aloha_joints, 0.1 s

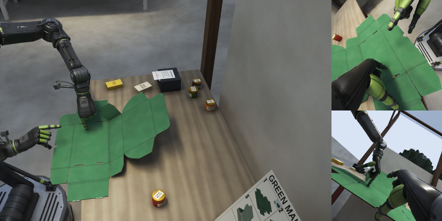R joints 9 28 -83 106 -90 -58 108, 328 37 52, 76 38 -53, 50 19 85, 73, tips 13 -15 121, 21 106 124, 5 40 64, -9 37 59, -21 38 54. L joints 74 45 -100 98 81 -55 -21, 431 177 37, -8 34 -94, -25 91 35, 71, tips 15 16 122, 18 -98 126, 6 -40 64, -9 -38 58, -21 -37 55. Torso joints 446. Base. Camera 824 -827 989, -1 75 -67, 100 2 1
[1.295, 0.785, -1.743, 1.717, 1.410, -0.963, -0.363, 0.73, 0.015, 0.016, 0.122, 0.018, -0.098, 0.126, 0.006, -0.040, 0.064, -0.009, -0.038, 0.058, -0.021, -0.037, 0.055, 0.155, 0.491, -1.448, 1.853, -1.576, -1.017, 1.889, 0.76, 0.013, -0.015, 0.121, 0.021, 0.106, 0.124, 0.005, 0.040, 0.064, -0.009, 0.037, 0.059, -0.021, 0.038, 0.054, 0.446, 0.000, 0.000, 0.000]

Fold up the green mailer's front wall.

[1.279, 0.779, -1.746, 1.701, 1.404, -0.951, -0.371, 0.74, 0.015, 0.016, 0.121, 0.018, -0.102, 0.125, 0.006, -0.040, 0.064, -0.009, -0.038, 0.059, -0.020, -0.037, 0.054, 0.161, 0.445, -1.492, 1.675, -1.807, -1.140, 2.083, 0.76, 0.013, -0.015, 0.121, 0.021, 0.106, 0.124, 0.005, 0.040, 0.064, -0.010, 0.037, 0.059, -0.020, 0.037, 0.055, 0.446, 0.000, 0.000, 0.000]
